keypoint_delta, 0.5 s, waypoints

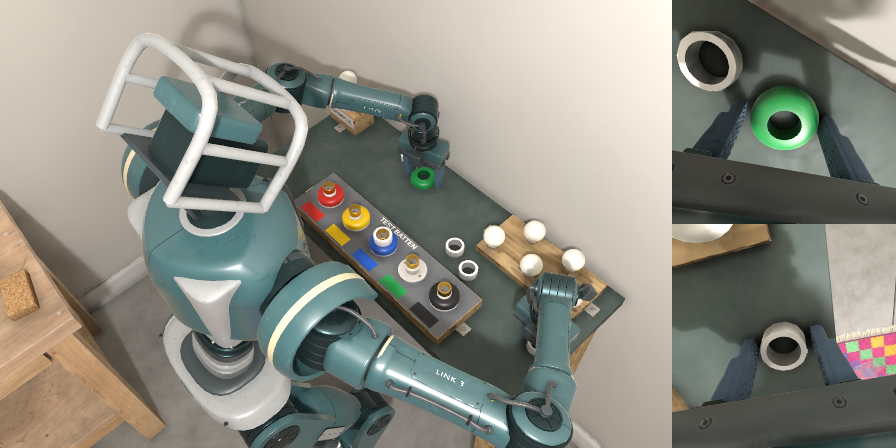R 270 1180 530, 1 100 0, 64 0 -77, 51. L 82 1182 978, 0 100 0, 82 0 -58, 70. Base. Camera 1195, -9 81 58, 99 11 0

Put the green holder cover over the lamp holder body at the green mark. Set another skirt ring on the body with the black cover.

R501500500511500485485500515 L500489498487500510512500492 B499500500
